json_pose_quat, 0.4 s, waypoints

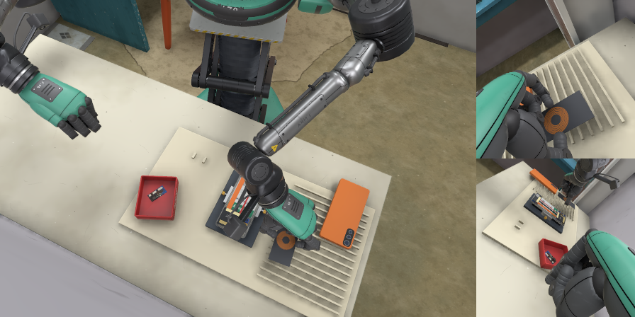R 536 -207 129, 5 19 -98, 27 94 20, 0, tips 21 44 80, 18 47 124, 6 44 74, -10 40 67, -23 39 60. L 676 211 49, 15 -3 -99, -21 -98 0, 22, tips 17 -21 107, 17 -72 107, 6 -44 68, -10 -41 61, -22 -40 55. Base. Camera 836 132 720, -43 -6 -90, -18 98 2
{"right": {"position": [0.536, -0.207, 0.129], "rotation": [0.013, 0.137, 0.985, 0.101], "gripper": 0.000, "thumb": [0.021, 0.044, 0.080], "index": [0.018, 0.047, 0.124], "middle": [0.006, 0.044, 0.074], "ring": [-0.010, 0.040, 0.067], "little": [-0.023, 0.039, 0.060]}, "left": {"position": [0.676, 0.211, 0.049], "rotation": [0.008, 0.991, -0.107, 0.077], "gripper": 0.022, "thumb": [0.017, -0.021, 0.107], "index": [0.017, -0.072, 0.107], "middle": [0.006, -0.044, 0.068], "ring": [-0.010, -0.041, 0.061], "little": [-0.022, -0.040, 0.055]}, "base": [0.000, 0.000, 0.000]}

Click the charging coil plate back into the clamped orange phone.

{"right": {"thumb": [0.021, 0.044, 0.081], "index": [0.017, 0.048, 0.125], "little": [-0.022, 0.039, 0.060]}, "left": {"position": [0.609, 0.134, 0.052], "rotation": [0.011, 0.988, -0.138, 0.070], "gripper": 0.018, "thumb": [0.017, -0.023, 0.106], "index": [0.017, -0.070, 0.107], "little": [-0.021, -0.041, 0.055]}}
